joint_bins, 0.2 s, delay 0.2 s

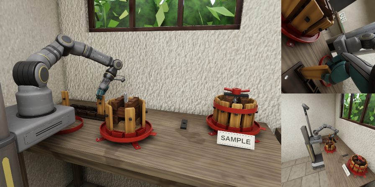R joints -17 60 -51 78 37 104 133, 427 -70 137, -1 34 -94, -100 -3 0, 9, tips 12 27 104, 20 48 105, 5 49 105. Torso joints 582. Base. Camera -474 -676 444, 90 35 -26, 37 -93 0

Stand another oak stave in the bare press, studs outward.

126 115 120 130 113 131 117 0 128 128 128 128 128 128 128 128 128 128 128 128 128
